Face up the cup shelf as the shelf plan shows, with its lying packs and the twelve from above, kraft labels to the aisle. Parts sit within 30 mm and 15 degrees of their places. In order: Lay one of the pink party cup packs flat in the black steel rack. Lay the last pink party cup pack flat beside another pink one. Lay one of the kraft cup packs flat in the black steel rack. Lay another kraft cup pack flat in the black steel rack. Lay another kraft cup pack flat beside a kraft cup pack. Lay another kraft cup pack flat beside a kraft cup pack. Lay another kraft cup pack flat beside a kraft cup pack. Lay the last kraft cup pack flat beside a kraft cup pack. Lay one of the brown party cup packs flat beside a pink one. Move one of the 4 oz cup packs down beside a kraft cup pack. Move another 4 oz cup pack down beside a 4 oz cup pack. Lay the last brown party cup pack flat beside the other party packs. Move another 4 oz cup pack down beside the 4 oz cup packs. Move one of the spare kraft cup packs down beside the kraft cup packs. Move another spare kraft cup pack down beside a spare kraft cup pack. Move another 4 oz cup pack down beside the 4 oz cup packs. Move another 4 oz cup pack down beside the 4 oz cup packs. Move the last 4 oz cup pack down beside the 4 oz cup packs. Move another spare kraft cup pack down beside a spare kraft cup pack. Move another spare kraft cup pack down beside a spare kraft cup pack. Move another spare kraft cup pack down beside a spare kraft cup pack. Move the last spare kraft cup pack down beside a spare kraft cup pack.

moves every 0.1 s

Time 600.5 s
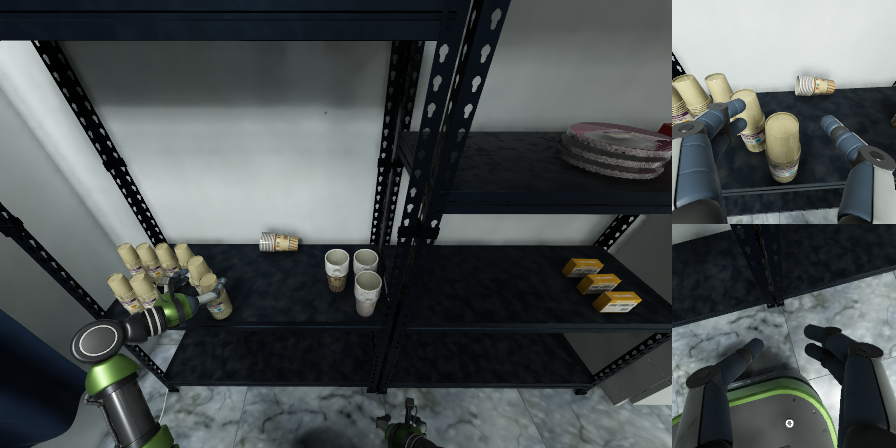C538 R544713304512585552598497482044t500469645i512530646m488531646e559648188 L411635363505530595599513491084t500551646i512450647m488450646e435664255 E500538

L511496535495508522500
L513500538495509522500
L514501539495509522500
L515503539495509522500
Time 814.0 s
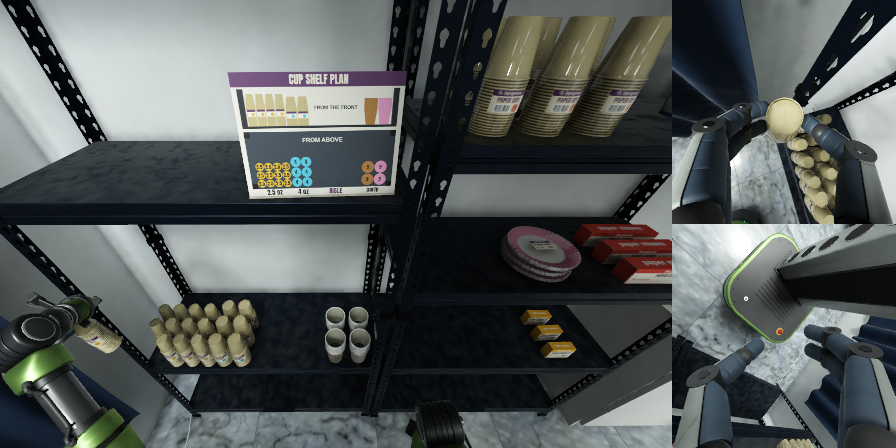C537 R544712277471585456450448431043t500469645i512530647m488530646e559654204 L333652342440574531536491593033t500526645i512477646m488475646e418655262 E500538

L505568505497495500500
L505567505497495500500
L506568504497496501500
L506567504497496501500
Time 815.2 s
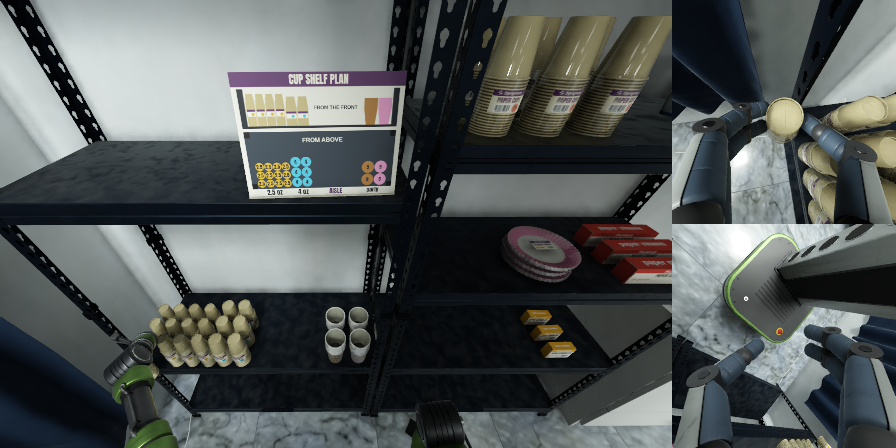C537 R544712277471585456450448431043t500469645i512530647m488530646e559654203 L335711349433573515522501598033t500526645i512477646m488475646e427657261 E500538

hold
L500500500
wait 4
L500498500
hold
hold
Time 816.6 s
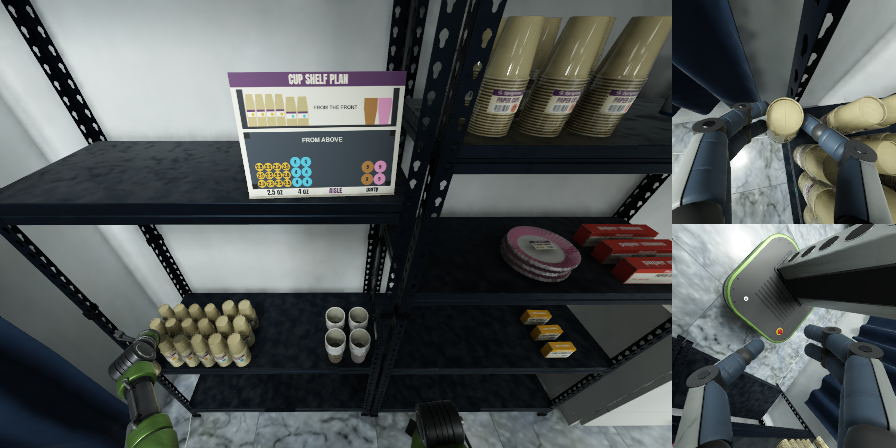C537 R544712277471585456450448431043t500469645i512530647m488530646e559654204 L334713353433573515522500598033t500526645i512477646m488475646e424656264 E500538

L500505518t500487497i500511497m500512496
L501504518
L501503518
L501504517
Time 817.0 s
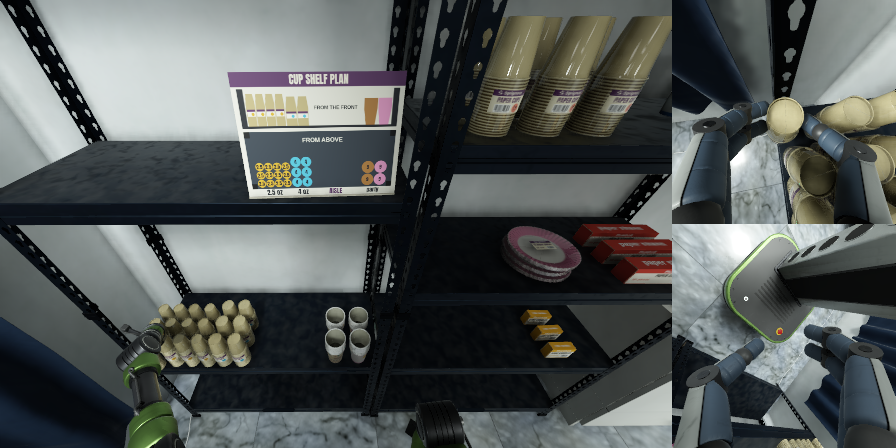C537 R544712277471585456450448431043t500469645i512530647m488530646e559654203 L334715358433573515522500598033t500526645i512477646m488476646e421654269 E500538

L501505515
L501505512
L501505508
L501506503t500490497i500508498m500508498
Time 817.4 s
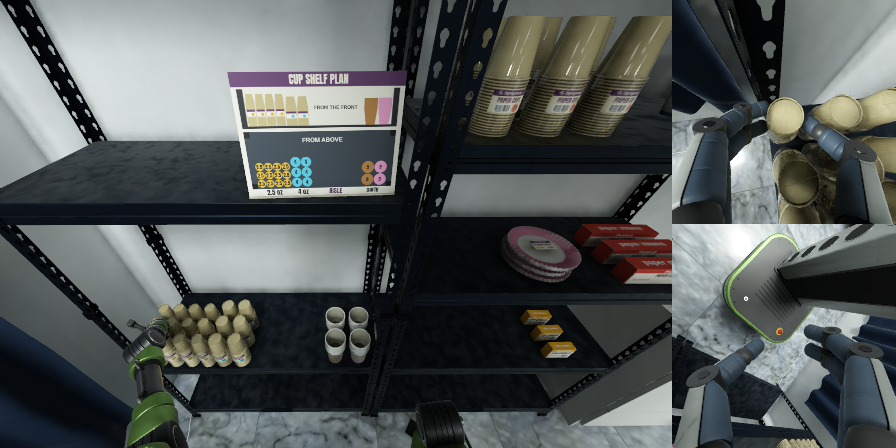C537 R544712277471585456450448431043t500469645i512530647m488530646e559654203 L334718364433573515522500598033t500526645i512477646m488476646e419652273 E500538

Lt500497499i500503499m500503499
Lt500501500i500499500m500499500
Lt500502500i500498500m500498500
Lt500503500i500497500m500497500
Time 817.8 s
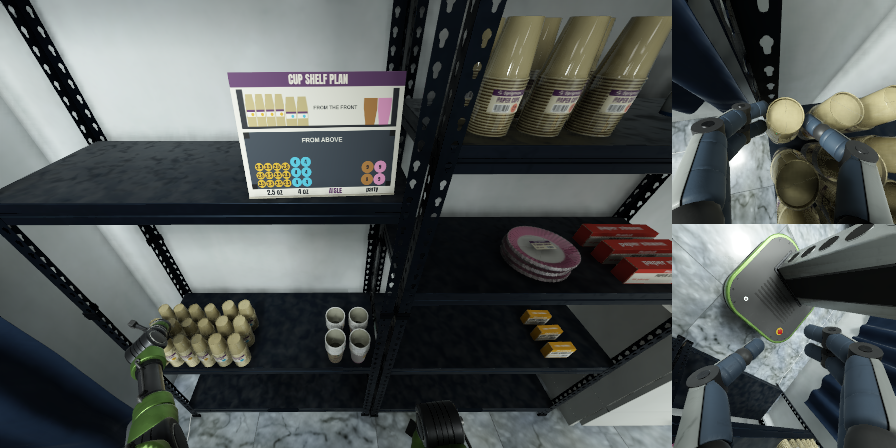C537 R544712277471585456450448431043t500469645i512530647m488530646e559654204 L334719364433573515522500598036t500528645i512475646m488474646e419651274 E500538

L500500500t500504500i500496500m500496500
Lt500504500i500494500m500495500
hold
Lm500498501
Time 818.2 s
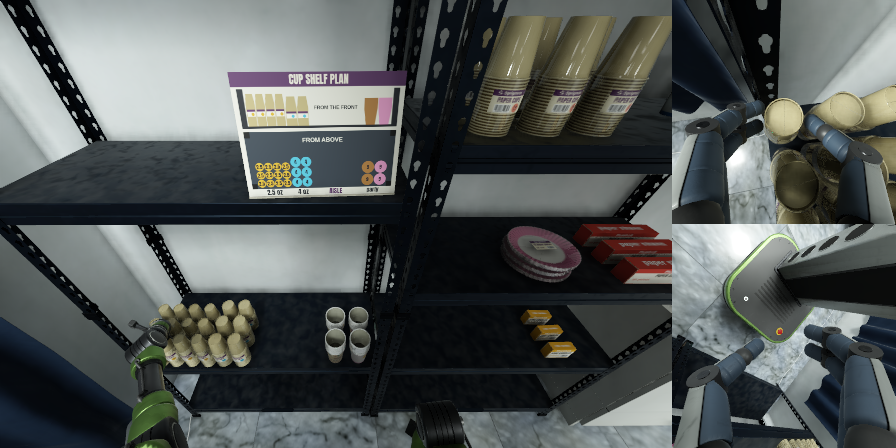C537 R544712277471585456450448431043t500469645i512530647m488530646e559654203 L334719364433573515522500598045t500532645i512470646m488469646e419651274 E500538

hold
hold
L504490499
L508481498
L513471497
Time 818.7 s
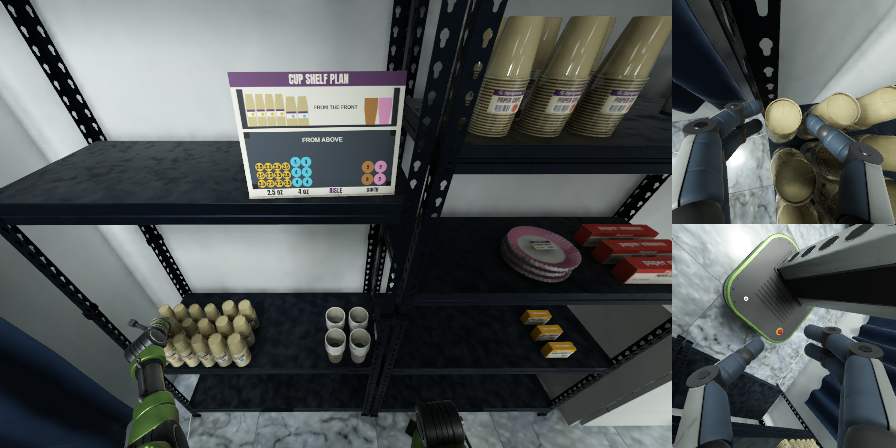C537 R544712277471585456450448431043t500469645i512530647m488530646e559654203 L334718364434573515522499598047t500533645i512469646m488469647e420652273 E500538

L519467496499501500500
L533468495496505501500
L547472494493509501500
L558480494491513502500
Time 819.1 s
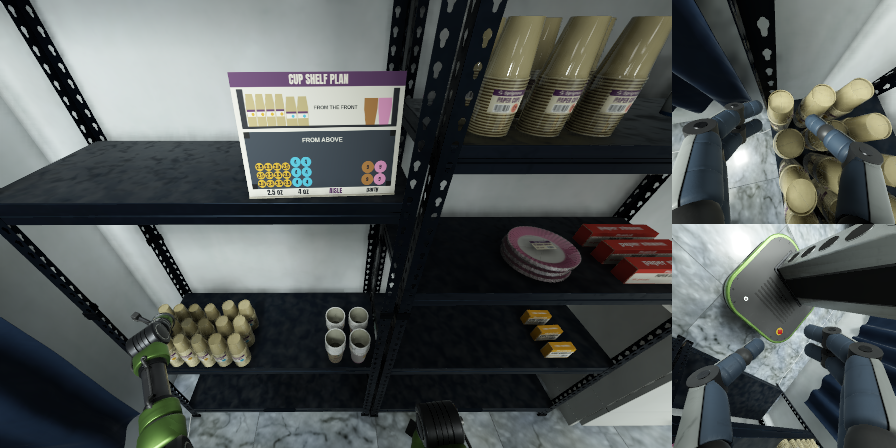C537 R544712277471585456450448431043t500469645i512530647m488530646e559654203 L342707363434573516525502597047t500533645i512469646m488469647e427656267 E500538

L564486494490514502500
L567493493490515502500
L568498492489516502500
L568502491489516502500
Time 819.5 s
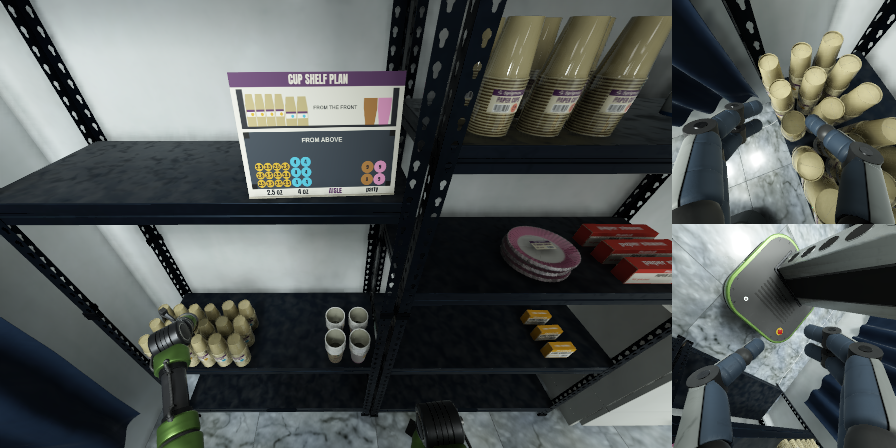C537 R544712277471585456450448431043t500469645i512530647m488530646e559654203 L366703361435574519543515589047t500533645i512469646m488469647e436659259 E500538

L568504490489517501500
L567506488490517501500
L566507486490517501500
L564508484491516502500
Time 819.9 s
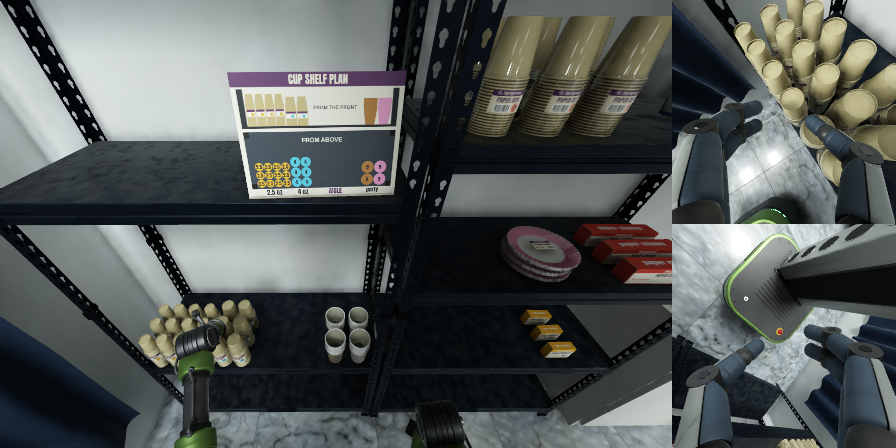C537 R544712277471585456450448431043t500469645i512530647m488530646e559654204 L389705358438575522559526577047t500533645i512469646m488469647e442661250 E500538

L561508483492515502500
L555508481493514502500
L549507480494513501500
L543507479495512501500
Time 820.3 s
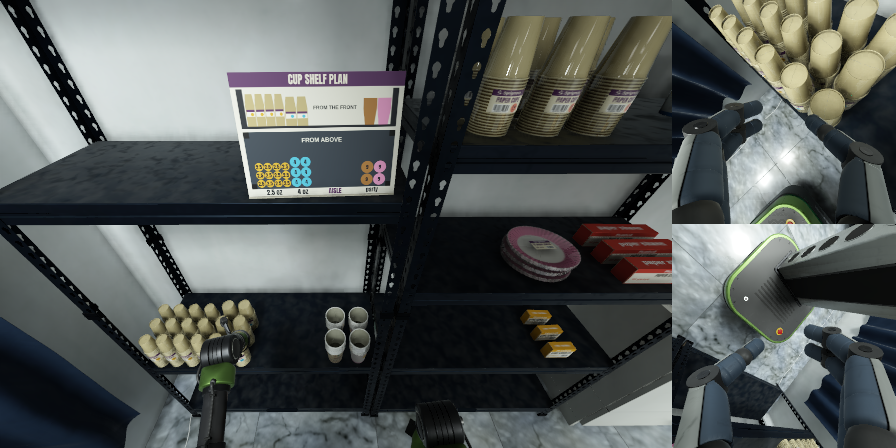C537 R544712277471585456450448431043t500469645i512530647m488530646e558654204 L408708352440575526570534563047t500533645i512469646m488469647e445661241 E500538

L540507478496512500500
L537507478497512500500
L535506476497512500500
L535506474497512500500
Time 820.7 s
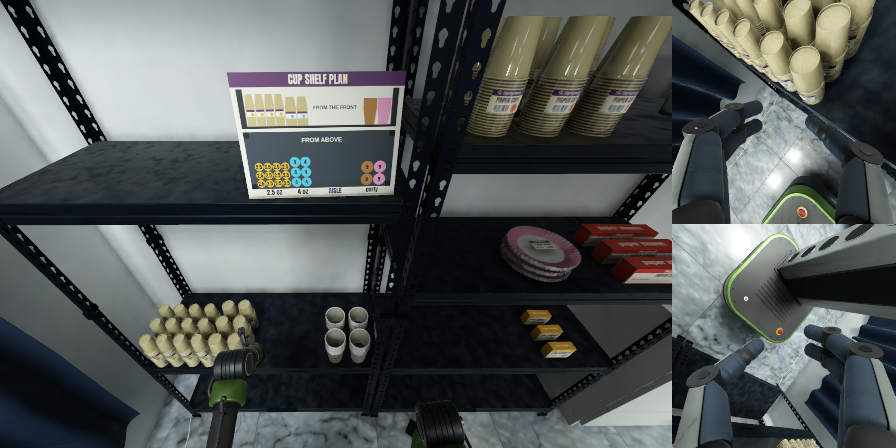C537 R544712277471585456450448431043t500469645i512530647m488530646e558654204 L421710345443576531578537551047t500533645i512469646m488469647e445661232 E500538

L535507472497513500500
L535508469497514500500
L535509465497515499500
L535509460496518499500
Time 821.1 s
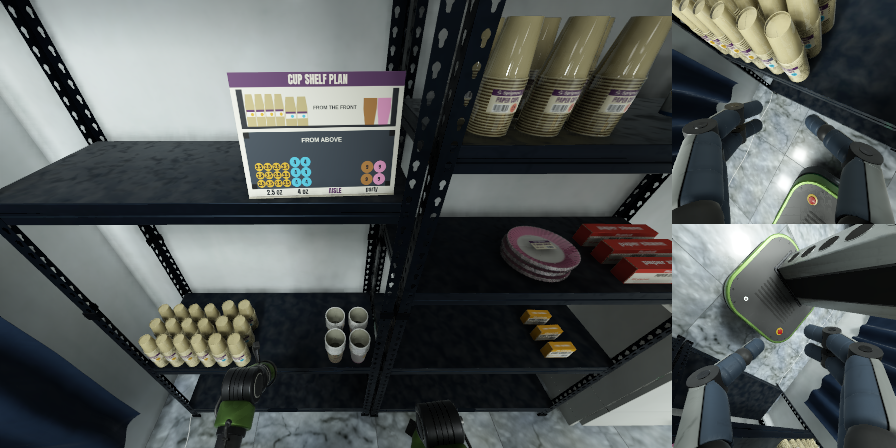C537 R544712277471585456450448431043t500469645i512530647m488530646e558654204 L434713335448577537584539537047t500533645i512469646m488469647e444659222 E500538

L534510455496520498500
L531511452495522497500
L528511452495522496500
L524511453495522495500
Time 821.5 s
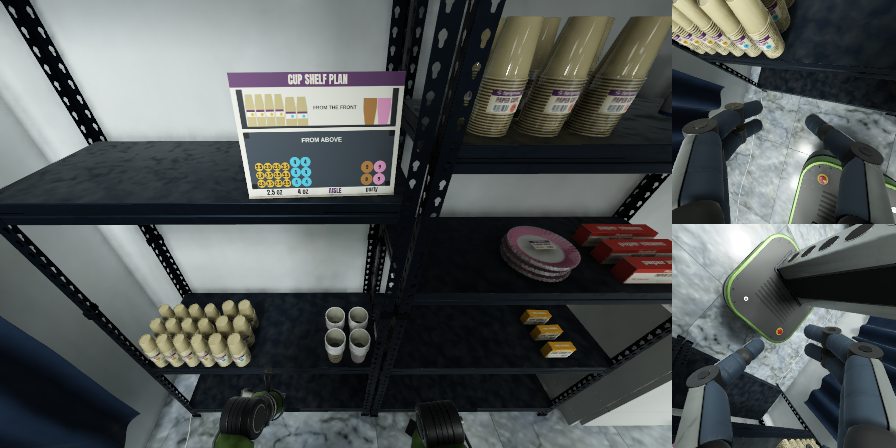C537 R544712277471585456450448431043t500469645i512530647m488530646e558654204 L445717320460581544592538513047t500533645i512469646m488469647e441655208 E500538

L520510456495521495500
L515509462496518495500
L512507470497514496500
L507504482498508497500
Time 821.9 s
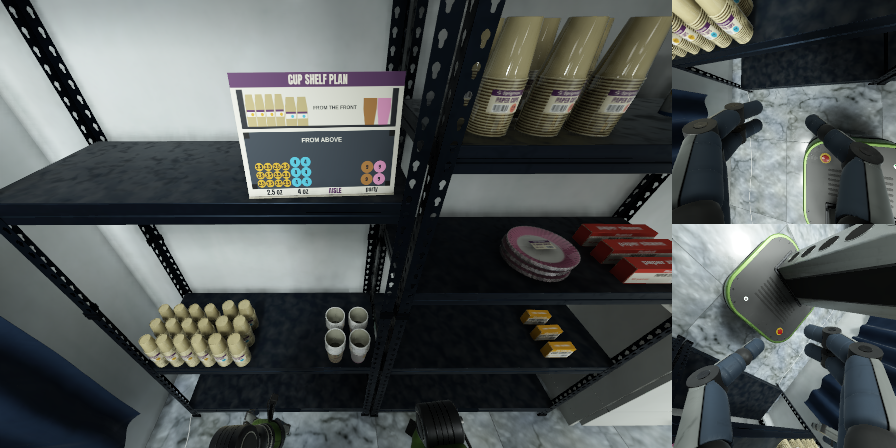C537 R544712277471585456450448431043t500469645i512530647m488530646e558654204 L451720307475584547594533491047t500533645i512469646m488469647e441651198 E500538

hold
hold
hold
L500500500
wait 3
L499501500
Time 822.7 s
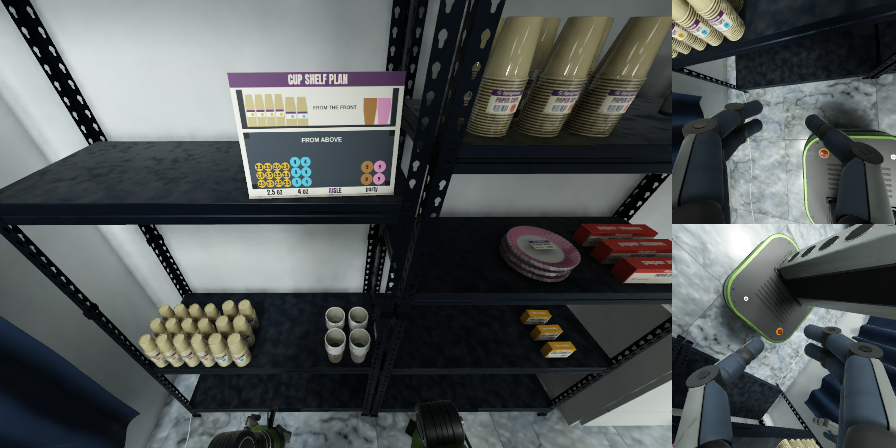C537 R544712277471585456450448431043t500469645i512530647m488530646e558654204 L452720304477585547594532488047t500533645i512469646m488469647e441650196 E500538

hold
hold
L500501500
hold
hold
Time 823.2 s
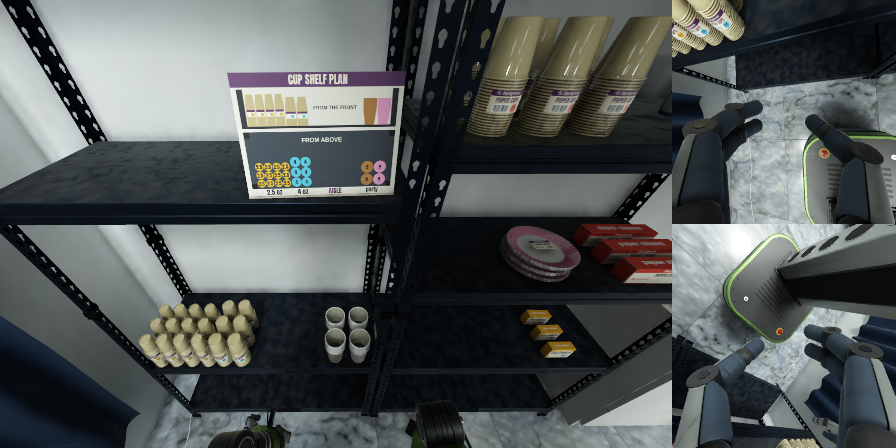C537 R544712277471585456450448431043t500469645i512530647m488530646e558654204 L452721304477585547594532488047t500533645i512469646m488469647e442650196 E500538

hold
hold
hold
hold
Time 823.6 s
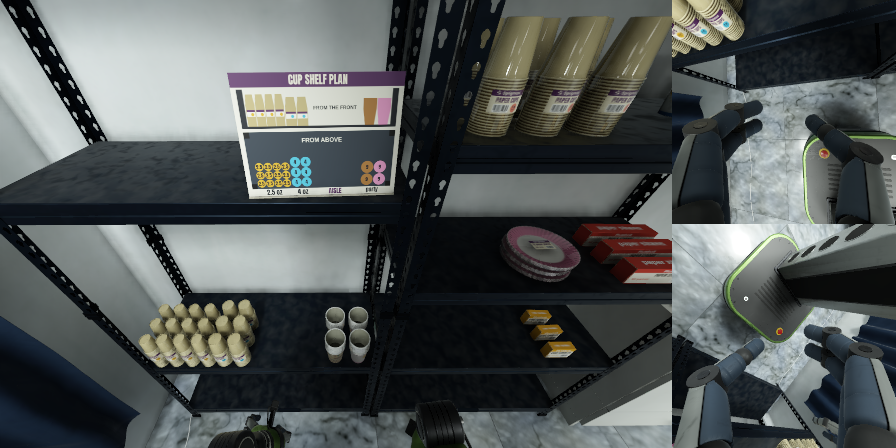C537 R544712277471585456450448431043t500469645i512530647m488530646e558654204 L452721304477585547594532488047t500533645i512469646m488469647e442650196 E500538

hold
hold
hold
hold
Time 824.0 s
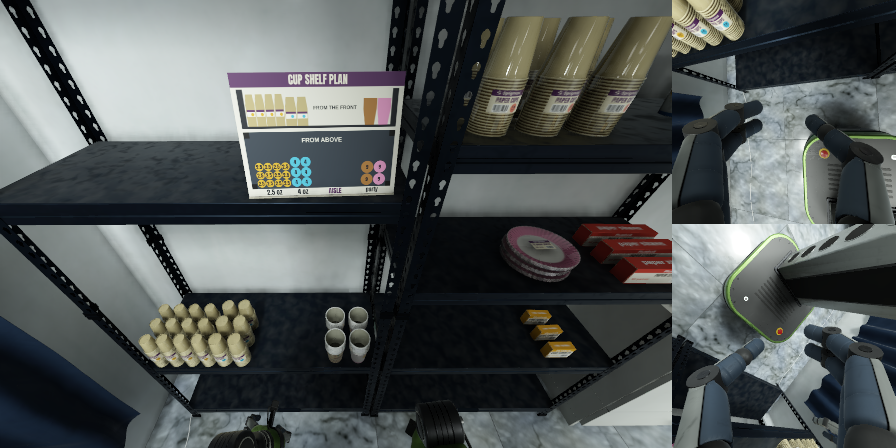C537 R544712277471585456450448431043t500469645i512530647m488530646e558654204 L452721304477585547594532488047t500533645i512469646m488469647e442650196 E500538

done
